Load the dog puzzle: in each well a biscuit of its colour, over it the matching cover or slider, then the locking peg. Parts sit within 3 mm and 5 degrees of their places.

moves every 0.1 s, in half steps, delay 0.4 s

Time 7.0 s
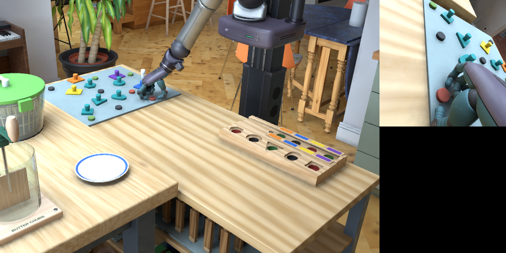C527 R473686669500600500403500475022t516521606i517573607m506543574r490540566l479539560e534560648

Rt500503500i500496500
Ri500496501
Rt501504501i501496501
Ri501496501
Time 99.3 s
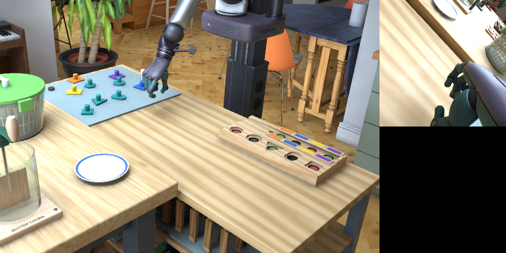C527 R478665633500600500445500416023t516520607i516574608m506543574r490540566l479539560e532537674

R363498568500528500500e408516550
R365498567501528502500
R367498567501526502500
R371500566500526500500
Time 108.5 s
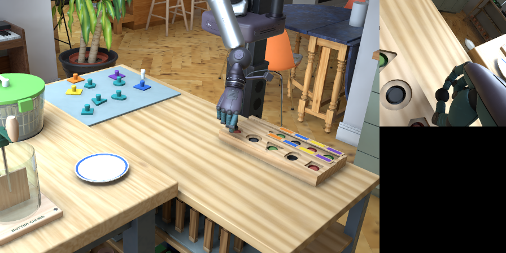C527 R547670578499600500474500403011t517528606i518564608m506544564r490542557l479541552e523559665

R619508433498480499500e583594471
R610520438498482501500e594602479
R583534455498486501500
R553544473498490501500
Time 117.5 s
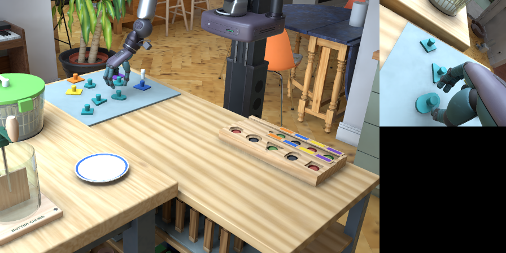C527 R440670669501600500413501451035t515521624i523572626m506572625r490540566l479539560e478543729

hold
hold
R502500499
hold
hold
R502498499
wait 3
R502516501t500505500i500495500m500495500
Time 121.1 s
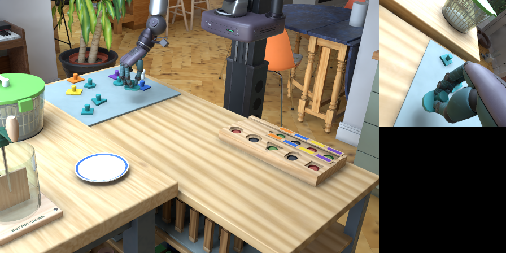C527 R457663655499600499419499441009t515533624i524556626m507558625r490541558l478540553e483537722

R621500412498476501500e533516423
R619498412497476503500e536516424
R619498412497476503500e538518424
R619498410497476503500
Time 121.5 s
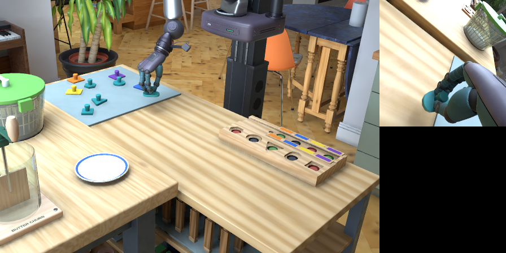C527 R476663641498600498428498431009t515533624i524556626m507558625r490542557l478541552e486539712

R619498412498476501500
R619498412498476501500
R619498412498476501500
R619498412496476501500
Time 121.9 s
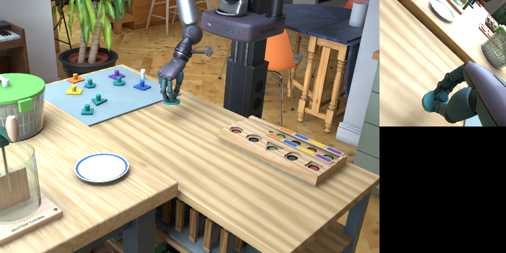C527 R496663626497600497438496421009t515533624i524556626m507558625r490543556l478542551e492541699

R617498413496476501500
R617498413496476501500
R617496413496476501500t502510498
R619496412498476501500
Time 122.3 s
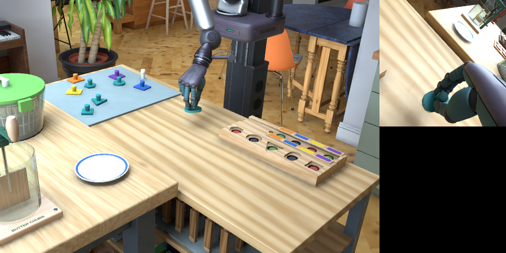C527 R515663611497600496449495414009t515533624i524556626m507558625r490543556l478542551e499545687

R619496412498476501500
R619498412498476501500
R617498413496476499500
R617498413496476499500
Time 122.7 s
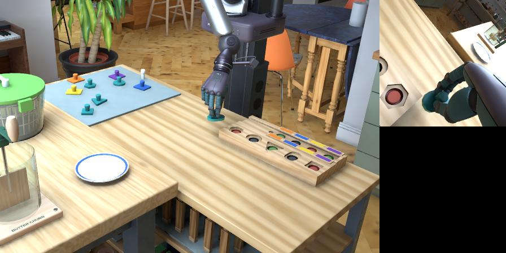C527 R534663596497600494462493408009t515533624i524556626m507558625r490543556l478542551e509550676

R617496413496476499500
R619496412496476501500e577564456
R619498412496476501500e578574460
R614504416496478501500e579584464
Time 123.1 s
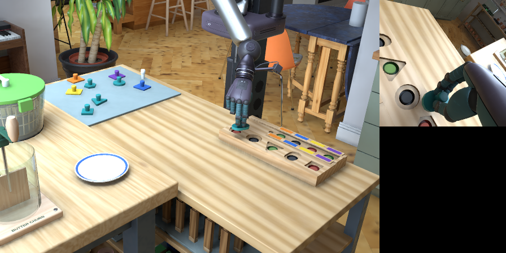C527 R554663581498600493474493404009t516533624i524556626m507558625r490543556l478542551e520556667

R605512422496478499500
R585524438496482499500
R556534460
R530534480
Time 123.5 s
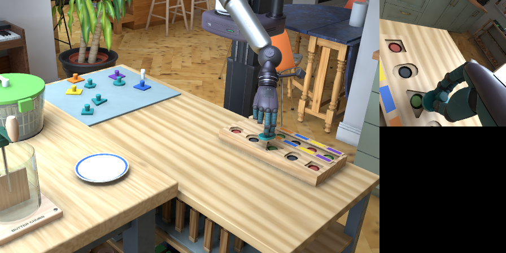C527 R573663566499600491488491401009t516533624i524556626m507558625r490543556l478542551e533565660

R511522493498498501500
hold
hold
hold
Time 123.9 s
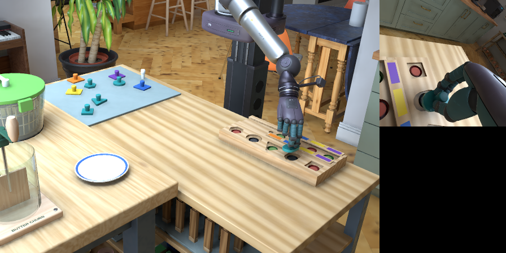C527 R588667554500599490499490401009t516533624i524556626m507558625r490543556l478542551e544579656

hold
hold
hold
R500496506
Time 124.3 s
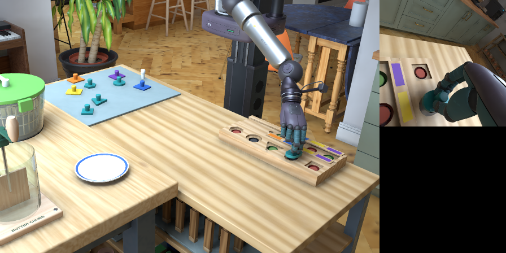C527 R590670553500599489500489401009t516533624i524556626m507558625r490543556l478542551e547582655

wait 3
R499498504
hold
hold
R499500504498496499500t500510497
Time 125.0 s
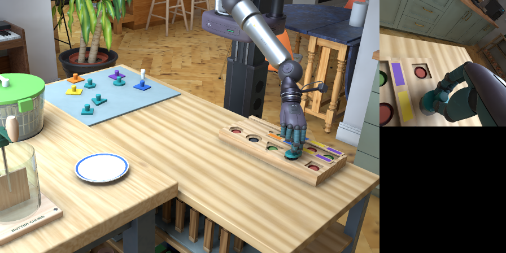C527 R590670553500599489499489401009t516533624i524556626m507558625r490543556l478542551e547582655

R498502507498494499500
R498504507498494499500
R500506506
R502504506
R502504508
R501502510
R499502511
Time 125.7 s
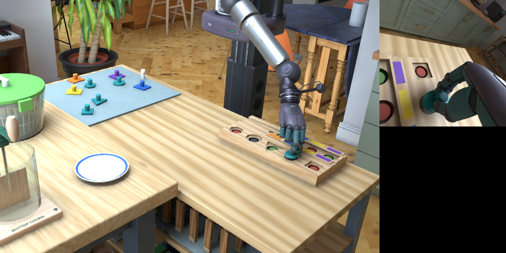C527 R589670554500599488502488401009t516533624i524556626m507558625r490543556l478542551e545581656

R498502507502500499500
R499504502508500500500
R501506498515500500500
R501508496519500501500
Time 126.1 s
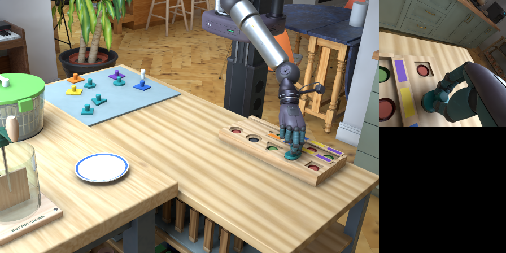C527 R590671554501599488502488401009t516533624i524556626m507558625r490543556l478542551e545581656

R501508498515498500500
hold
R499500502
hold
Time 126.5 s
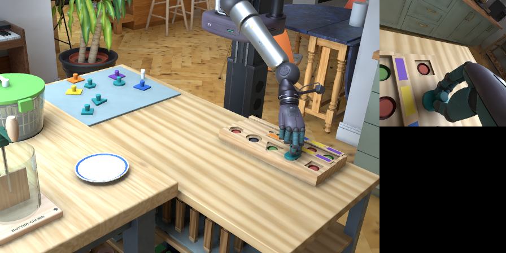C527 R589672554501600491502491400008t516533624i524556626m507558625r490543556l478542551e545583655

hold
hold
Rt500505499i499497499m500498499
Rt500501500i500499500m500499500
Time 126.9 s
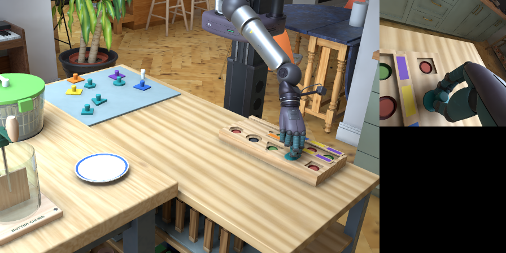C527 R590673554501600498503498400008t516533624i524556626m507558625r490543556l478542551e547587655

Rt500498500i500502500m500502500
Rt500496500i500504500m500504500
Rt500490500i500514500m500512500r500499502l500499501
Rt500486499i500516499m500514499r500497503l501498505
Rt500485500i500511500m500510500r500498506l500499503
Rm500504500r500499504l501498506
Rt499501500r500500503
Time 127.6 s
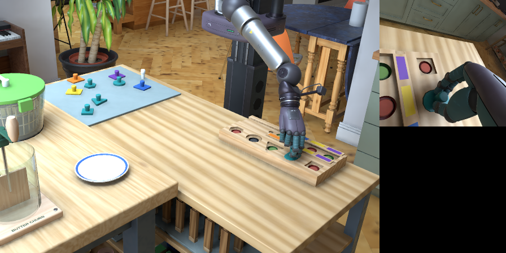C527 R590673554501600498503498400012t516531624i524558626m507560625r490543556l478542551e547587655

Rt500505500r500500502
R499484504r500500502l500500502
R499464504t500503500r500500502
R483446513500506500500r500500502
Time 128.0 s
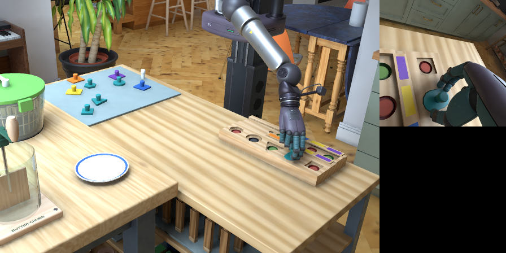C527 R590673554501600498503498400041t515516624i524572626m507573625r490540561l478540555e547588655

R453440531500512500500r500500502
R419452553502520499500r500500502l501500501e428416517
R394470570502526499500e414414527
R382484577502528499500e419422530
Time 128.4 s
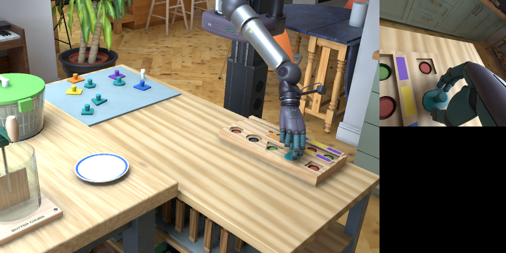C527 R590672554501600498503498400036t515521624i524572626m507572625r490540564l478539559e546586655

R379494580500530500500e426430532
R376496579501530502500
R376498579501530502500
R378498578502530499500
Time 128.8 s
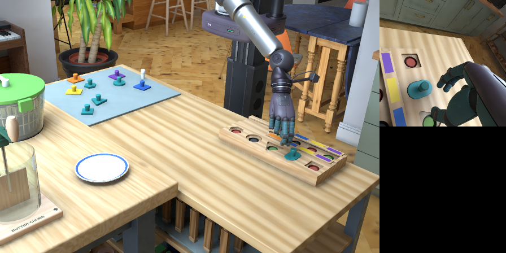C527 R579664560501600498494498400036t515522624i524572626m507572625r490540566l479539560e537573658

R379498580502530499500
R376498579502532499500e441460543
R376498579502532499500
R376500579502530499500
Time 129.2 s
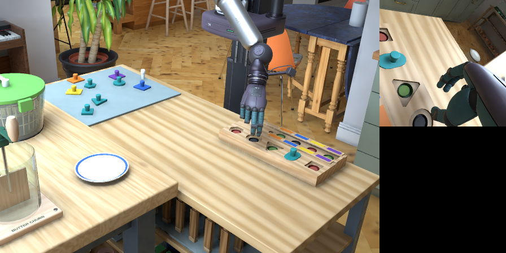C527 R559663572500600498477498403036t515522624i524572626m507572625r490540566l479539560e525561664

R378498578500530500500
R378498578501530502500
R379498580501530502500
R379498580502530501500e449478551
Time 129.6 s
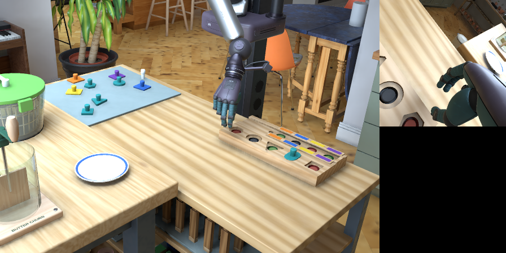C527 R539663585500600498461499408036t515522624i524572626m507572625r490540566l479539560e515553671

R377498581502530499500
R376498579502530499500
R376500579500530500500
R378498578500530500500
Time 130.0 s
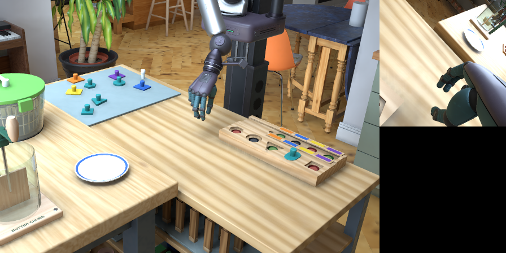C527 R519663597500600499446499416036t515522624i524572626m507572625r490540566l479539560e507547679

R378498578500530500500
R378498578500532500500
R378500578500530500500
R378500578500530500500
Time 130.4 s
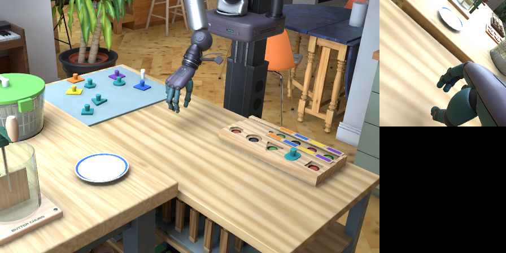C527 R499663610500600499432499426036t515522624i524572626m507572625r490540566l479539560e499544687

R376498579500530500500
R376498579502530499500
R376498579502530499500
R378498578500530500500e470506543
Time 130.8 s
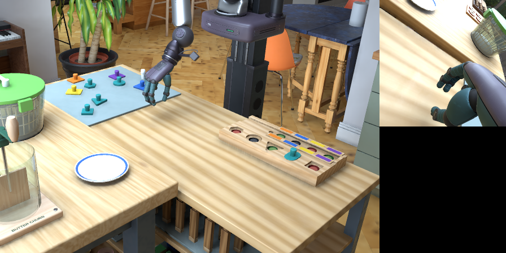C527 R479663622500600499421500439036t515522624i524572626m507572625r490540566l479539560e494542696

R378498578500532500500e470510543
R378500578500532500500e470514541
R378500578500530500500e471518537
R383508575501528502500e470524533
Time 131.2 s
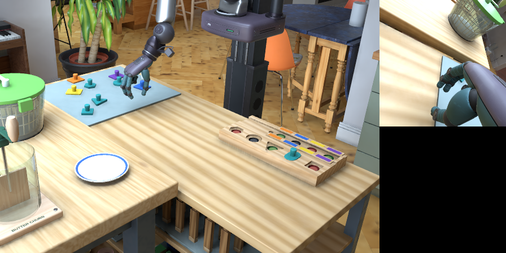C527 R459663634500600500412500453036t515522624i524572626m507572625r490540566l479539560e489541703

R393518570501526502500
R414534558500522500500
R442544538500516500500
R470542520
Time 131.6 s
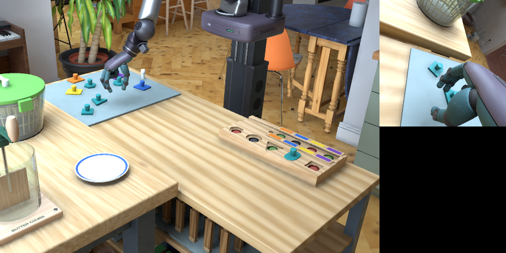C527 R439663647501600500405501470036t515522624i524572626m507572625r490540566l479539560e484543710

hold
hold
hold
hold
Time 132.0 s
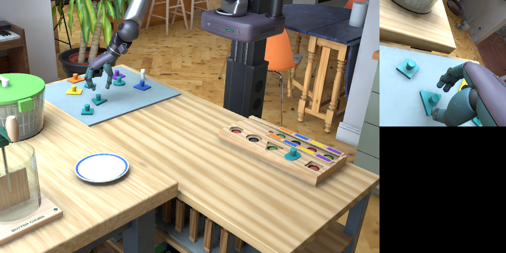C527 R424668656501600500402501482036t515522624i524572626m507572625r490540566l479539560e479548714

hold
hold
R504500499
hold
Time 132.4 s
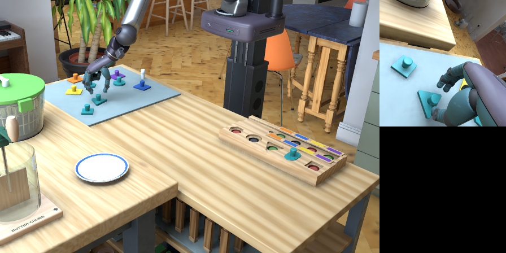C527 R422671657500600500401500484036t515522624i524572626m507572625r490540566l479539560e478551713

hold
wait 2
R500516500t500504500i500493499m500495500
R498532501
R500542500t500504500m500495500
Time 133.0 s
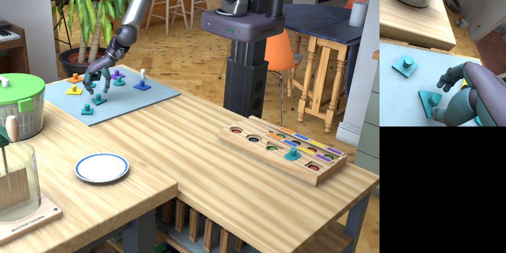C527 R422672657500600500401500484036t515522624i524572626m507572625r490540566l479539560e478551713

R500536500t500503500i500496500m500495500
R501522502501500502500t500503500i500497500m500495500
Rt500503500i500496500m500495500
Rt500504500i500496500m500495500
Rt500504500i500496500m500495500
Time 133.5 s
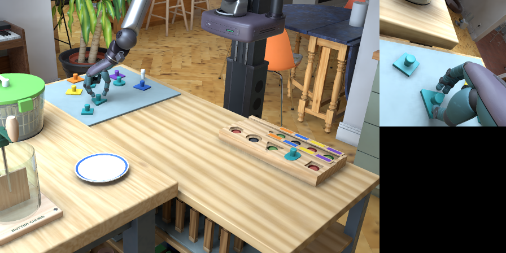C527 R422676657501600500401501484026t515525624i524566625m507568625r490540566l479539560e477554711

Rt500504500i500496500m500495500
Rt500504500i499496500m500495500
Rt499499500i499496500m499500500
Ri500496500
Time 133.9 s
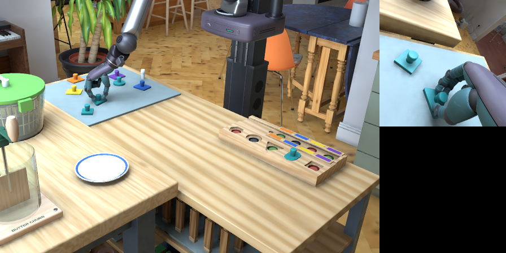C527 R422678657500600500401500484018t515528624i524562625m507562625r490540566l479539560e477557710

Rt500503499i500500499m500497499
Rt501510498i500499499m500495498r500500499l500500498
R502488501t501509499i499500500r500500497l500500497
R502466501t501508499i499498500
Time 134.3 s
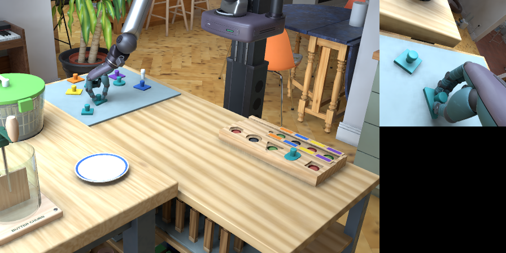C527 R422679657500600500401500484012t516531625i524558625m507558626r490540566l479539560e477557710

R511438495500498500500t500507498i499497499m500495498r500500497l501500497
R527412486500494500500i499496498r500500497e524436519
R556410470498486501500t500508498l501501498e530430513
R585426454498480501500t500508498r500500497l500500498e535436501
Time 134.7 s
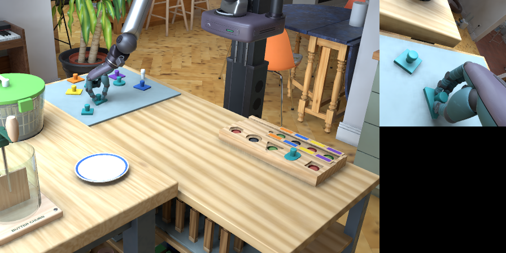C527 R422678657500600500401500484010t516532624i524557625m506558625r490540565l479539558e477556710

R608452440499474502500m499495498r500500497l500500498e537452484
R620476431499472502500l500500498
R626490429501470502500
R626496429498468501500r499501498l500501498
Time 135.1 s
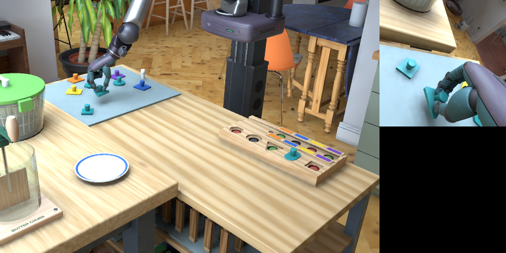C527 R425667655500600500402500481010t516532624i523557625m507557625r490540561l479539555e480547713

R626498429498468501500
R626498431498468501500
R626500431498470501500t500507498r500502499l500501499
R628500428498470501500
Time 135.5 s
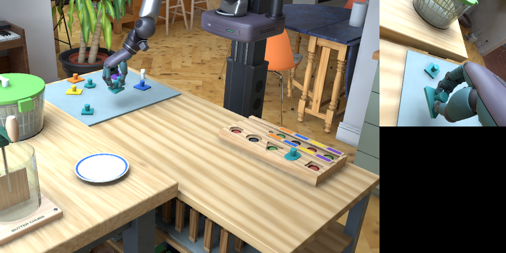C527 R443661644498600499406498467009t516533624i523557625m506557625r491540559l479540553e486540709

R626500429498470501500
R626498429498470501500
R624498431496470501500
R626498431496470501500
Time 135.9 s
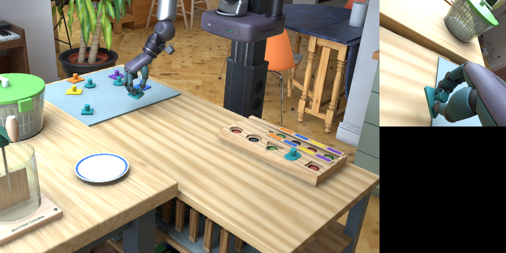C527 R464661632498600498413497450009t516533624i523557625m506557625r490541557l479541552e491539703

R624498431496470501500
R626498431498468501500
R624498429498468501500t499507498i500498500r500501500
R624500431498468501500
